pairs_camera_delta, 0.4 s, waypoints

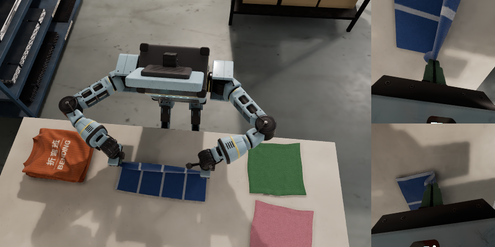R -356 202 1592, 4 43 90, 10 -90 43, 3. L 102 254 1542, 2 44 90, 11 -89 44, 4. Base. Camera 2418, -3 -46 -89

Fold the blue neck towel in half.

R: position x=-6 y=+41 z=-1 rotation rx=-0.1 ry=-0.1 rz=+0.2 grip=-3 | L: position x=-4 y=+48 z=-2 rotation rx=-0.1 ry=+0.1 rz=+0.0 grip=-4 | base forward=+0 left=+0 turn_left=+0.0
